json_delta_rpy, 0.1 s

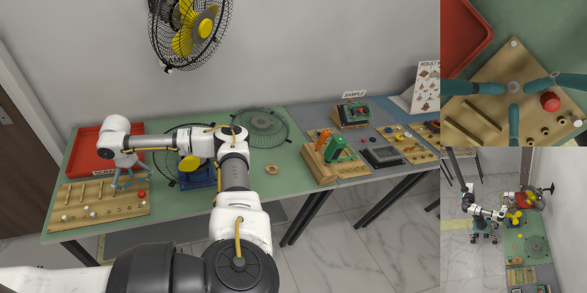R 520 94 811, -1 0 -100, -91 -42 1, 28, tips 0 -20 168, 18 10 167, -17 10 167. Base. Camera -39 -154 1601, 69 -10 -72, -9 -99 6

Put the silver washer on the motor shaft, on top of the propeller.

{"arm": {"position": {"x": 0.1, "y": -0.2, "z": -3.9}}}
